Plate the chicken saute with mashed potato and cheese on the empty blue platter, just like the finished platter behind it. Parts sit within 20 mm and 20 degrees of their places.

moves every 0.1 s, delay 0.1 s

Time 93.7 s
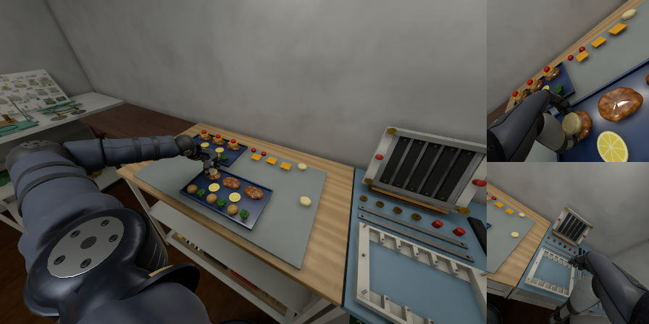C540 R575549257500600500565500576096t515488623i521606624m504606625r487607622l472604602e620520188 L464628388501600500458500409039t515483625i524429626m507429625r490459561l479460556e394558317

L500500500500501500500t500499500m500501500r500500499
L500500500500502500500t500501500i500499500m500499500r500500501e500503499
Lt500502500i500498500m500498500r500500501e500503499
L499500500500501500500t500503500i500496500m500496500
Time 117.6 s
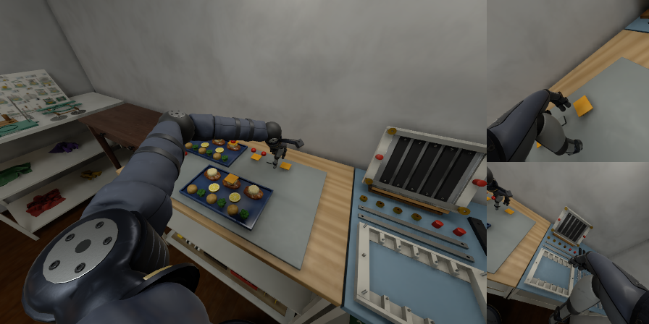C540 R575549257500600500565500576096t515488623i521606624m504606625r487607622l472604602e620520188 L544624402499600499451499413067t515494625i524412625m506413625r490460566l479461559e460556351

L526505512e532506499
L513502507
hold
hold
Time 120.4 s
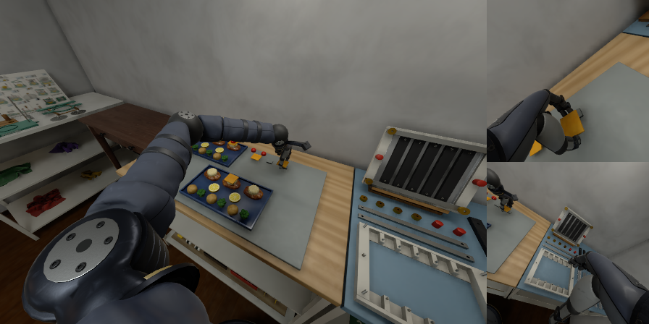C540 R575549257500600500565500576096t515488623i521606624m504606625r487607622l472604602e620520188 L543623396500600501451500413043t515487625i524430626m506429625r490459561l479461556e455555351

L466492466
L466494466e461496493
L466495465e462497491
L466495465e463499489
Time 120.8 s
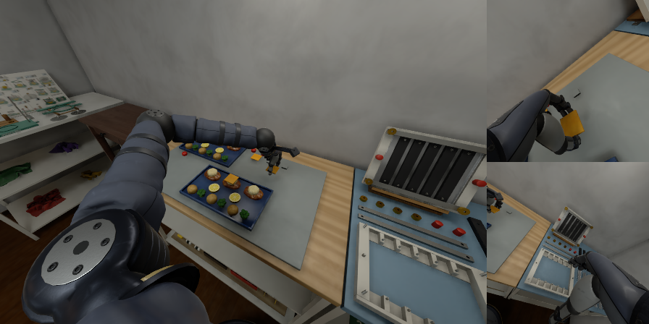C540 R575550257500600500565500576096t515488623i521606624m504606625r487607622l472604602e620520188 L528621382500600501451501413043t515487625i524430626m506429625r490459561l479461556e438554347

L467496465e462501487
L468496467e466501486
L470498469e469502486
L476501476
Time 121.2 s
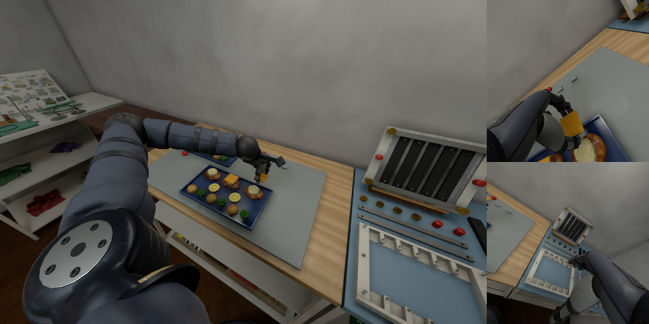C540 R575549257500600500565500576096t515488623i521606624m504606625r487607622l472604602e620520188 L515619368500600501451501413043t515487625i524430626m506429625r490459561l479461556e423555341

L483504483
L491504491
hold
hold
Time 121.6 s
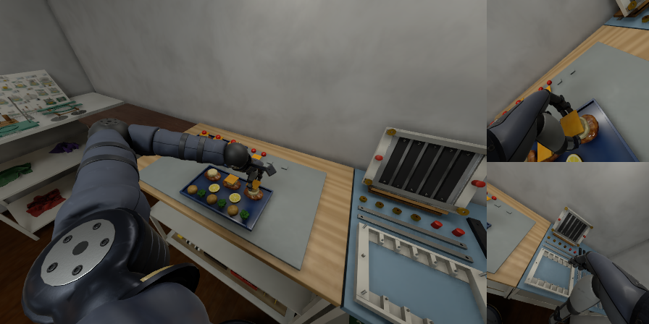C540 R575550257500600500565500576096t515488623i521606624m504606625r487607622l472604602e620520188 L510620363500600500451500413043t515487625i524430626m506429625r490459561l479461556e418556339

hold
L500508500
L500517500
L500517500
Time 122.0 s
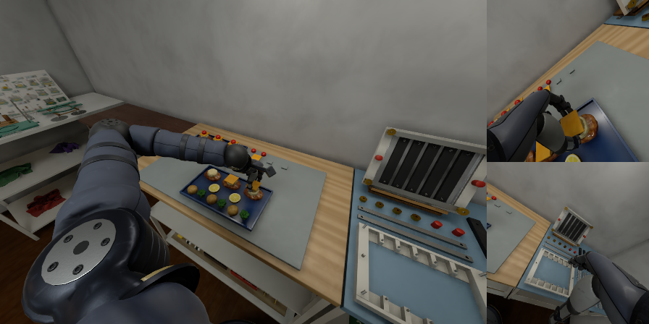C540 R575550257500600500565500576096t515488623i521606624m504606625r487607622l472604602e620520188 L510624363500600500451500413043t515487625i524430626m506429625r490459561l479461556e419557339

L500511500
hold
L500501499
hold
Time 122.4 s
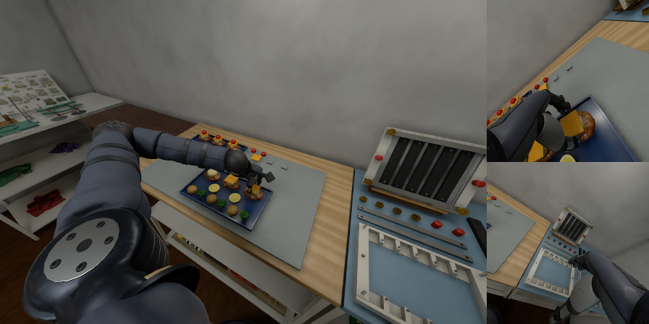C540 R575550257500600500565500576096t515488623i521606624m504606625r487607622l472604602e620520188 L510627363500600500451500413043t515487625i524430626m506429625r490459561l479461556e419558340

hold
L500500500500498500500t500495500i500503500l500499499
L500500500500497500500t500498500i500501500m500501500l500499500
Lt500501500i500499500m500499500l500501500
L500499500t500502500i500498500m500498500l500501501
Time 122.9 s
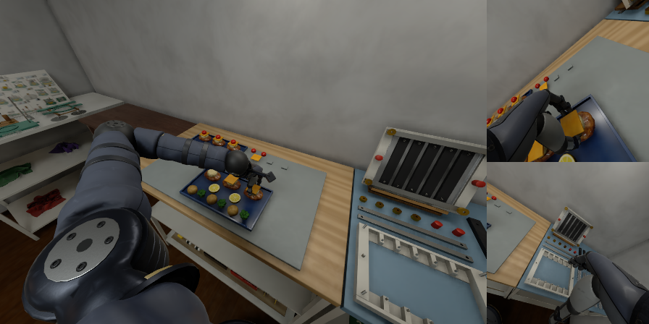C540 R575550257500600500565500576096t515488623i521606624m504606625r487607622l472604602e620520188 L510627363500600500453500412043t515488625i524430626m506429625r490459561l478460555e420558340

L500497500t500503500i500497500m500496500
L500494500t500504500i500496500m500495500
L500489501500499500500t500501500i500492500m500493500r500500502l501500502
L501484505t500497500
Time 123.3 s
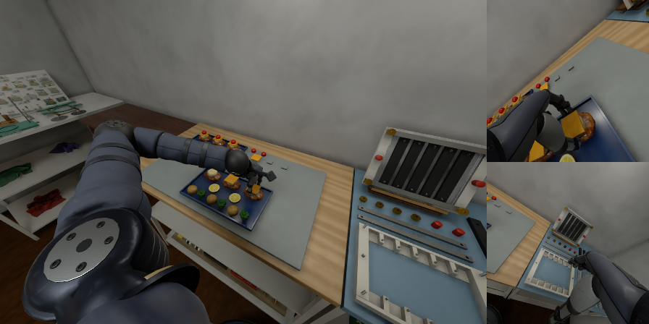C540 R575550257500600500565500576096t515488623i521606624m504606625r487607622l472604602e620520188 L510625363500600500453500412052t515491625i524425626m506424625r490459561l478461556e419557340

L504483518500496500500t500496500r500500502
L508486532500493500500r500500502l500500502e512493506
L511494544500491500500t500498500e519493510
L513500551500490500500r500500502e526496512
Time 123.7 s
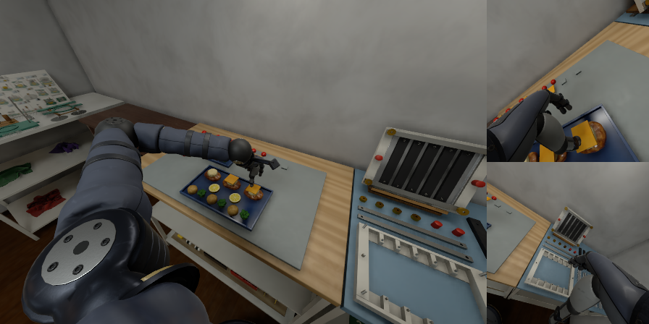C540 R575549257500600500565500576096t515488623i521606624m504606625r487607622l472604602e620520188 L513618373500600500460500408053t515488625i524420626m506420625r490459564l479461559e424554342

L513504552500489500500r500501501e528497512
L513506552500489500500r500501501
L513506552501489500500
L513507552501489500500
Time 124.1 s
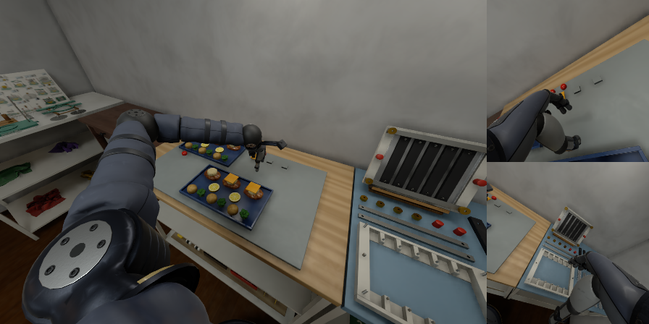C540 R575549257500600500565500576096t515488623i521606624m504606625r487607622l472604602e620520188 L518619395500600499475499403052t515487625i524420626m506420625r490460566l479461559e438553347

L513508552501489500500
L512508552501490500500e542506507
L512507551501490500500e546507505
L512506548501490500500e550510501
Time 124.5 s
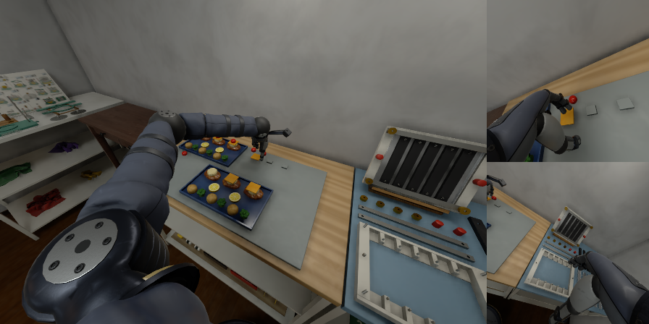C540 R575549257500600500565500576096t515488623i521606624m504606625r487607622l472604602e620520188 L523623417500600499490499401052t515487625i524420626m506420625r490460566l479461559e456557351

L510506539501492500500
L507505528501494500500
L503504515
hold
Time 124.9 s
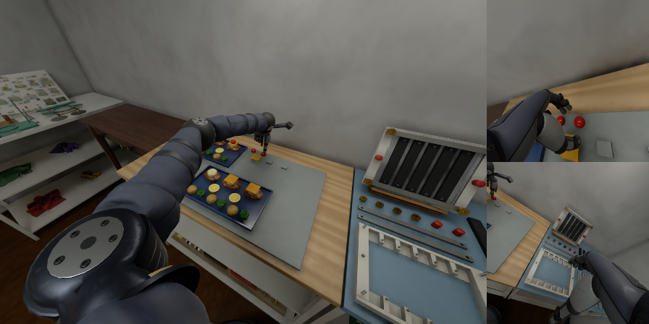C540 R575550257500600500565500576096t515488623i521606624m504606625r487607622l472604602e620520188 L527626432500600499501499400052t515487625i524420626m506420625r490460566l479461559e472562350

hold
hold
L500508500t500496500i500505500m500504500
L500516500t500495500i500506500m500505500
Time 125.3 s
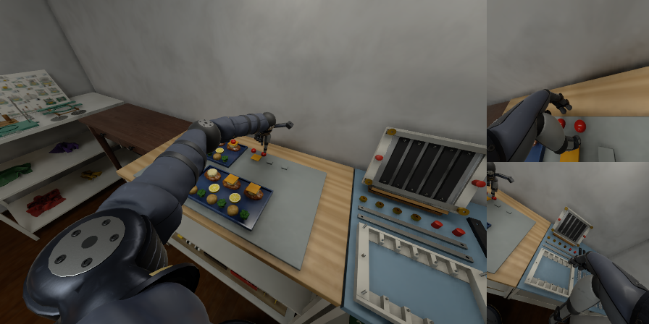C540 R575550257500600500565500576096t515488623i521606624m504606625r487607622l472604602e620520188 L527626433500600500501500400052t515487625i524420626m506420625r490460566l479461559e472562350

L500520500t500495500i500507500m500505500
L500518501t500495500i500508500m500505500
L500515500t500496500i500508500m500505500
L500509499t500495500i500508499m500505500
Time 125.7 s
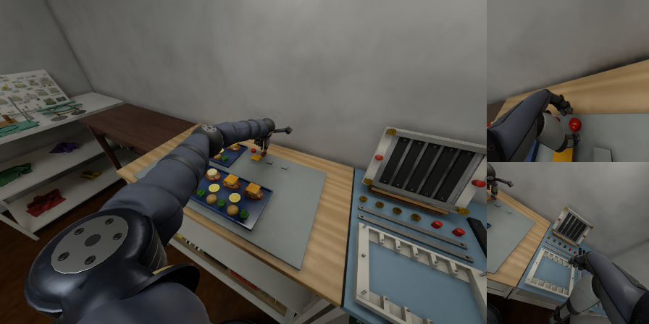C540 R575550257500600500565500576096t515488623i521606624m504606625r487607622l472604602e620520188 L527634433500600500501500400037t515480625i524430626m506427625r490460566l479461559e474567349

L500504499t500495500i500508499m500505500
Lt500495500i500507500m500505500
Lt500494500i500505500m500505500
Lt500499500i499500500m500505500
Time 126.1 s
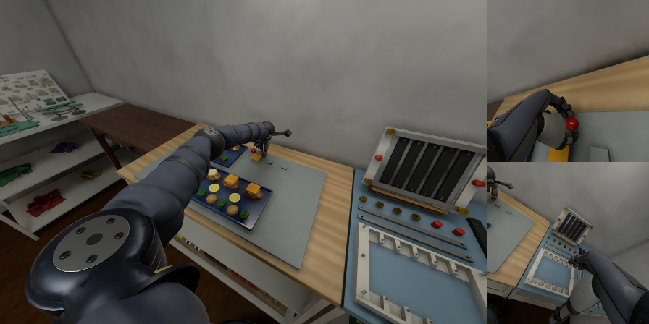C540 R575550257500600500565500576096t515488623i521606624m504606625r487607622l472604602e620520188 L527635433500600500501500400026t515476625i524438626m506433625r490460566l479461559e474567349

Lm500505500
Lt500500499m500505500
Lt500495499i500503499m500501499
Lt500491498i500504499m500501499r500500499l500500499
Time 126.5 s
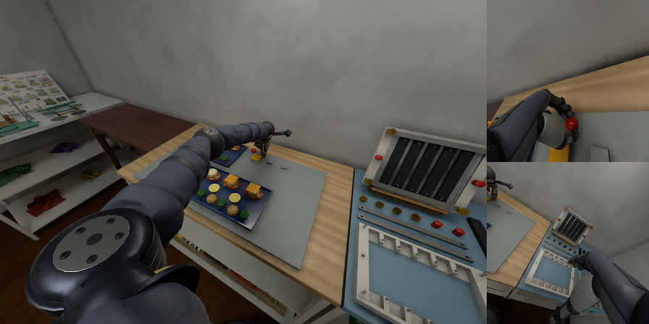C540 R575550257500600500565500576096t515488623i521606624m504606625r487607622l472604602e620520188 L527635432500600500501500400024t515477625i523437626m506438626r490460566l479461559e474567349

Lr500500497l501500498
Ll501500497
L500499500t501494499m500502499r500500497
L500494500r500499498l500499498
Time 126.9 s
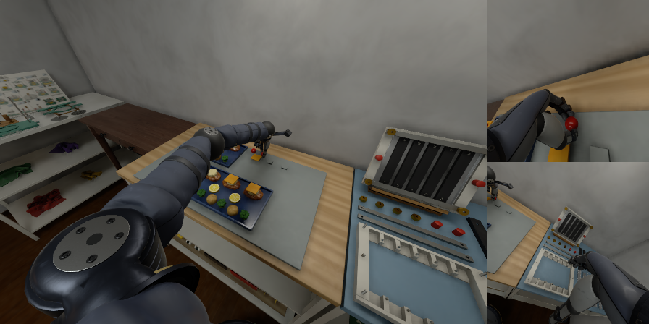C540 R575550257500600500565500576096t515488623i521606624m504606625r487607622l472604602e620520188 L527635432500600500501500400022t515474624i524438626m506437625r490460563l479461557e474567349

L500486498
L498478490
L495475480500502500500e467477504
L491477469500504500500e458476504
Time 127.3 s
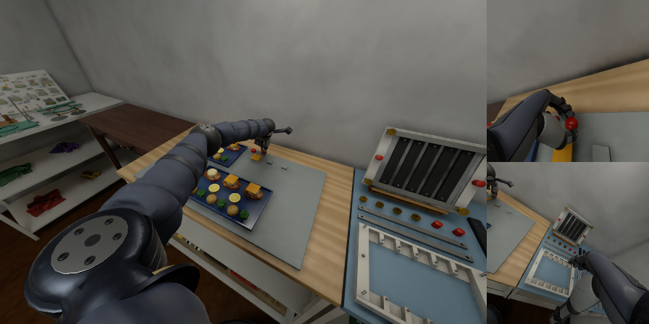C540 R575550257500600500565500576096t515488623i521606624m504606625r487607622l472604602e620520188 L526629430500600500500500400022t515474624i524438626m506437625r490459561l479460556e466561350

L489482459500504500500e454480500
L488487453500505500500
L488490451499505500500
L488493451499505500500
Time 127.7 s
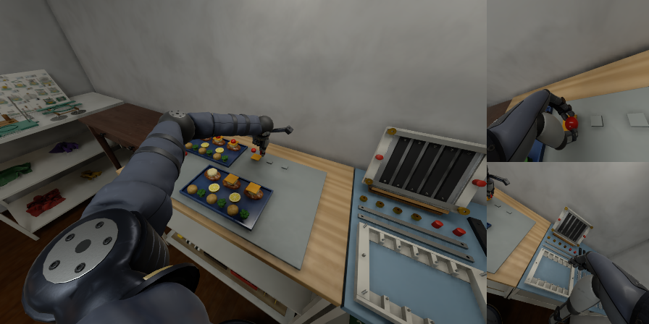C540 R575549257500600500565500576096t515488623i521606624m504606625r487607622l472604602e620520188 L522621412500600501494501400022t515474624i524438626m506437625r490459561l479460556e448554350

L488494451499505500500
L488494451499506500500e469496492
L488494452499506500500e474495492
L488495452499505500500
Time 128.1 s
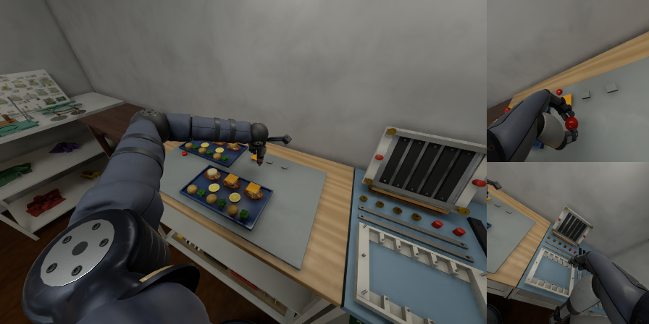C540 R575549257500600500565500576096t515488623i521606624m504606625r487607622l472604602e620520188 L517618391500600501486501401022t515474624i524438626m506437625r490459561l479460556e434553346

L488495451499505500500
L489495453499505501500
L490496457499505501500
L492499465499504500500
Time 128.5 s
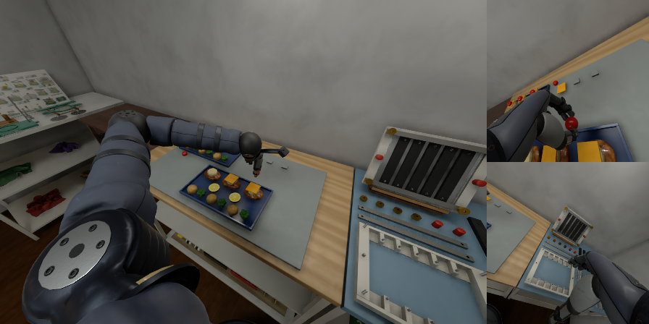C540 R575549257500600500565500576096t515488623i521606624m504606625r487607622l472604602e620520188 L512616371500600501479501402022t515474624i524438626m506437625r490459561l479460556e426553343

L494503475499503500500
L497503487
Lt501494499i499505499r500500499l500500499
hold
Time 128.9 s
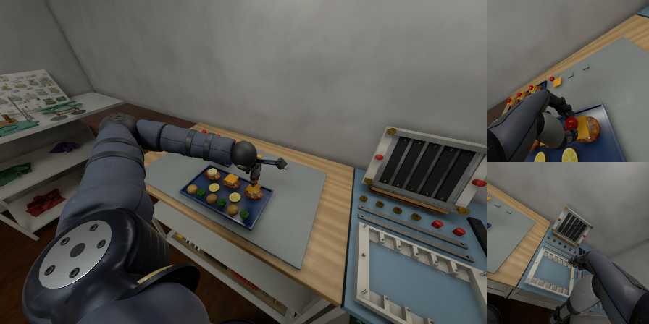C540 R575549257500600500565500576096t515488623i521606624m504606625r487607622l472604602e620520188 L510617362500600500476500403022t515474624i524438626m506437625r490459561l479460555e424554342

hold
L500509500
L500517500e504502502
L499517500e502501501
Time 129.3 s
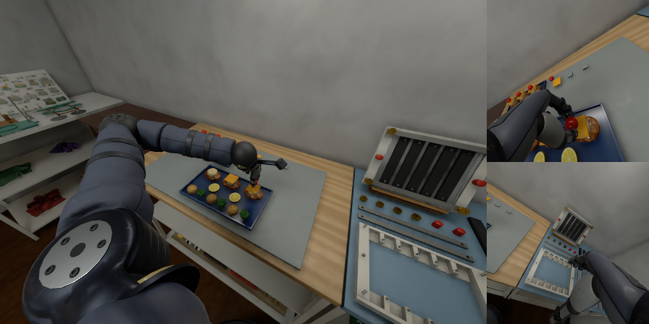C540 R575549257500600500565500576096t515488623i521606624m504606625r487607622l472604602e620520188 L510619362500600500475500403022t515475624i524438626m506437625r490459560l479460555e424555342

L500511500
L500505500
L500501500
hold
